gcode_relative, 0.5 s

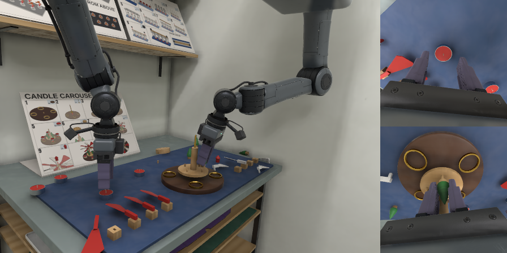R 238 3 943, 25 7 -97, -27 96 0, 22. L 362 282 914, 0 0 -100, 75 -66 0, 55. Base. Camera -207 644 1203, 61 -77 -19, -77 -63 7

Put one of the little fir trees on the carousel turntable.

T1 G91 G1 X0.2 Y-0.7 Z-5.3 A0.0 B-0.3 C0.0 S0.0
